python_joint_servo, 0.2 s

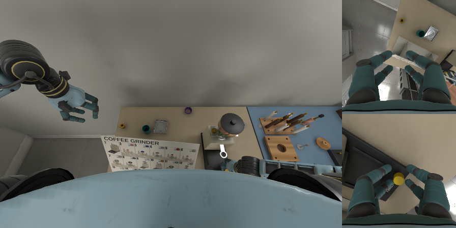R joints 12 73 -86 115 -158 44 39, 167 -313 771, 1 0 -100, -84 -55 -1, 29, tips 19 -22 131, 19 23 131, -19 22 131, -19 -22 131. L joints 101 88 -98 137 -88 92 -21, 331 298 1124, 0 0 -100, 34 -94 0, 27, tips 19 22 131, 19 -22 131, -19 -22 131, -19 21 131. Torso joints 843. Base. Head 0 62. Camera 116 -1 1524, 47 0 -88, 0 -100 0
right.servo_j([0.205, 1.281, -1.497, 2.001, -2.754, 0.767, 0.681])
right.gripper.move(0.029)
right.move_thumb(0.019, -0.022, 0.131)
right.move_index(0.019, 0.023, 0.131)
right.move_middle(-0.019, 0.022, 0.131)
right.move_ring(-0.019, -0.022, 0.131)
left.servo_j([1.755, 1.537, -1.705, 2.386, -1.527, 1.598, -0.373])
left.gripper.move(0.027)
left.move_thumb(0.019, 0.022, 0.131)
left.move_index(0.019, -0.022, 0.131)
left.move_middle(-0.019, -0.022, 0.131)
left.move_ring(-0.019, 0.021, 0.131)
torso.move(0.843)
base.move(0.000, 0.000, 0.000)
head.move(-0.001, 1.080)

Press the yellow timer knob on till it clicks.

right.servo_j([0.188, 1.275, -1.498, 2.047, -2.794, 0.810, 0.721])
right.move_thumb(0.019, -0.022, 0.132)
left.servo_j([1.755, 1.536, -1.705, 2.386, -1.527, 1.598, -0.373])
left.move_thumb(0.019, 0.021, 0.131)
left.move_index(0.019, -0.021, 0.131)
head.move(-0.003, 1.080)
